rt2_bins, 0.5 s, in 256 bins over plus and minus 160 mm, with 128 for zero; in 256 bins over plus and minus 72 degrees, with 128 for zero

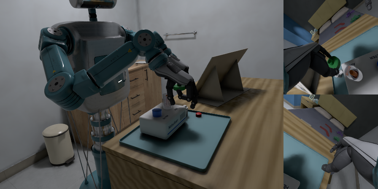R 581 -179 185, 1 13 -99, 99 -10 0, 35, tips 15 13 124, 15 81 125, 7 44 74. L 488 34 175, 1 0 -100, -98 -21 -1, 28, tips 15 -17 124, 14 -76 125, 7 -45 63. Base. Camera 783 -711 406, -53 79 -31, 84 53 -8

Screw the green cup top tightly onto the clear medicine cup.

0 128 128 128 128 128 128 163 128 128 128 128 128 128 128 128 128 99 98 119 128 129 145 221 127 128 127 128 128 128 128 128 128 128 128 128
